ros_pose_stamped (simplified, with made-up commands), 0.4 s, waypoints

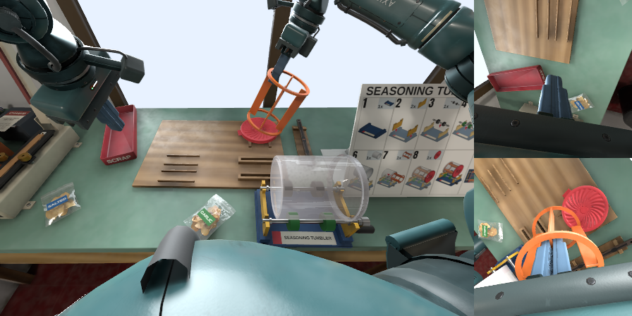R 545 -238 254, 10 34 -94, 77 -62 -14, 3. L 444 128 256, 34 1 -94, -85 43 -30, 0. Base. Head -15 48. Camera 105 -21 479, 65 -17 -74, -26 -97 0
right_pose: {position: {x: 0.5449, y: -0.2381, z: 0.2543}, orientation: {x: -0.893, y: -0.413, z: -0.118, w: 0.133}}
right_gripper: {position: 0.0032}
left_pose: {position: {x: 0.4438, y: 0.1284, z: 0.2560}, orientation: {x: -0.526, y: 0.833, z: -0.090, w: 0.147}}
left_gripper: {position: 0.0000}
base: {forward: 0.0000, left: 0.0000, turn_left: 0.000}
head: {pan: -0.261, tilt: 0.839}

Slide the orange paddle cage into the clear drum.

right_pose: {position: {x: 0.5450, y: -0.2376, z: 0.2547}, orientation: {x: -0.893, y: -0.413, z: -0.117, w: 0.133}}
right_gripper: {position: 0.0000}
left_pose: {position: {x: 0.4439, y: 0.1288, z: 0.2559}, orientation: {x: -0.526, y: 0.833, z: -0.090, w: 0.147}}
base: {forward: -0.0031, left: -0.0091, turn_left: 0.000}
